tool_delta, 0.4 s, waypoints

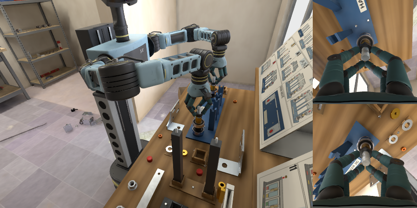R 135 418 565, 0 100 0, -98 0 -19, 22, tips 19 -17 131, 19 21 131, -19 10 128, -19 -9 128. L 287 415 826, 0 100 0, -66 0 75, 22, tips 19 20 131, 19 -18 131, -19 -7 127, -19 7 127. Base. Camera 543, -5 55 83, 100 10 0

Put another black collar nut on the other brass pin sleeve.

R500496501501500523485t500506498i500490498m500500500r500500500 L500497501500500524485t500491497i497514495m500501499r500499500
